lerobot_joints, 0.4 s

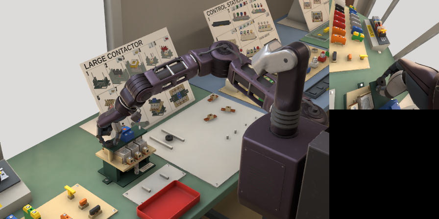R joints 107 11 -104 87 83 -51 42, 539 114 132, 0 -1 -100, 76 65 -1, 10, tips 13 24 104, 14 55 105, 5 37 59, -8 34 53, -17 32 48. Torso joints 607. Base. Camera -394 896 979, 58 -63 -52, -74 -67 -1
{"j1.pos": 107.1, "j2.pos": 10.9, "j3.pos": -104.4, "j4.pos": 86.8, "j5.pos": 83.1, "j6.pos": -51.0, "j7.pos": 42.4, "grip.pos": 12, "thumb_x.pos": 12.9, "thumb_y.pos": 23.5, "thumb_z.pos": 103.8, "index_x.pos": 13.6, "index_y.pos": 55.0, "index_z.pos": 105.1, "middle_x.pos": 5.2, "middle_y.pos": 36.6, "middle_z.pos": 59.3, "ring_x.pos": -8.2, "ring_y.pos": 33.6, "ring_z.pos": 52.9, "little_x.pos": -17.4, "little_y.pos": 32.5, "little_z.pos": 47.9, "t1.pos": 606.6, "forward.pos": 0.0, "left.pos": 0.0, "turn_left.pos": 0.0}

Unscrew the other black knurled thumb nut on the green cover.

{"j1.pos": 95.3, "j2.pos": 8.8, "j3.pos": -88.5, "j4.pos": 65.0, "j5.pos": 113.8, "j6.pos": -63.3, "j7.pos": -34.9, "grip.pos": 0, "thumb_x.pos": 13.2, "thumb_y.pos": 37.2, "thumb_z.pos": 99.7, "index_x.pos": 15.2, "index_y.pos": 39.0, "index_z.pos": 100.0, "middle_x.pos": 5.2, "middle_y.pos": 36.6, "middle_z.pos": 56.6, "ring_x.pos": -8.2, "ring_y.pos": 33.6, "ring_z.pos": 50.2, "little_x.pos": -17.2, "little_y.pos": 32.5, "little_z.pos": 45.3, "t1.pos": 605.5, "forward.pos": 0.1, "left.pos": 0.1, "turn_left.pos": 0.0}
